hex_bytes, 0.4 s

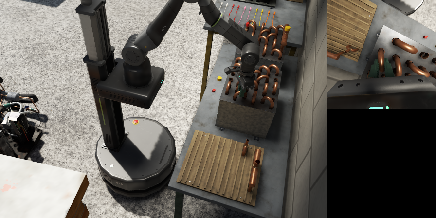R 367 1024 1056, 0 100 0, -17 0 99, 14. Base. Camera 1254, 0 73 68, 100 0 0

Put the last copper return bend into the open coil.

8068028078037F87FDBAE800800800
